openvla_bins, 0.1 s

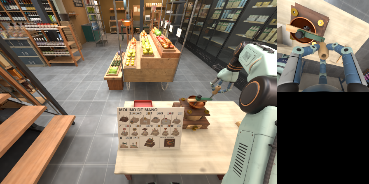R 520 -19 610, 3 70 71, 98 10 -14, 22, tips 0 -18 145, 16 10 145, -18 10 146. Base. Head 0 41. Camera 717, 0 -75 -66

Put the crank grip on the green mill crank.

128 128 128 128 128 128 13 128 128 128 128 128 128 128 128 128 128 128 128 128 128
